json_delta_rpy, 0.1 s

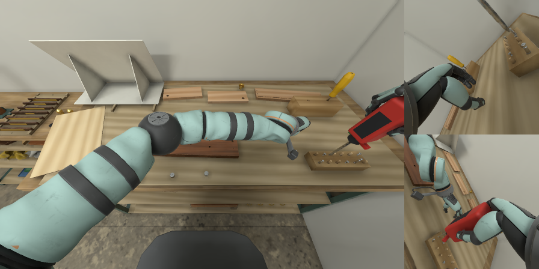R 363 -376 269, 9 -9 -99, 94 34 5, 34, tips 18 15 104, 13 63 105, 2 61 105. L 484 -335 85, 30 -32 -90, -39 82 -42, 34, tips 13 -16 105, 18 -62 105, 4 -63 105. Base. Head 0 42. Camera 165 -4 480, 62 0 -79, 0 -100 0

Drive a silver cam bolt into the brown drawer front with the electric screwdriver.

{"right": {"grip": 0.24}}
